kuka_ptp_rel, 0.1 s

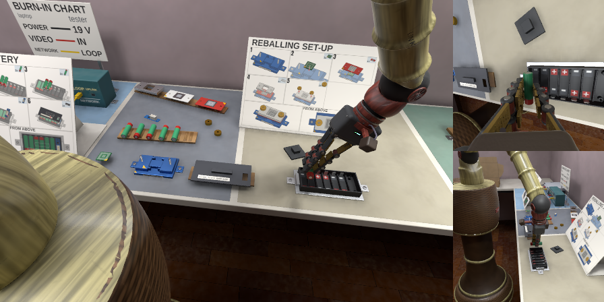R joints 38 52 27 62 16 60 -66, 550 -331 76, -12 39 -91, 26 -88 -40, 17. Torso joints 356. Base. Camera 19 -302 569, 67 28 -69, 41 -91 2

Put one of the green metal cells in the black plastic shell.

PTP_REL {A1 0.08, A2 0.17, A3 0.00, A4 -0.12, A5 -0.02, A6 -0.03, A7 -0.08}
GRIP(0.2)
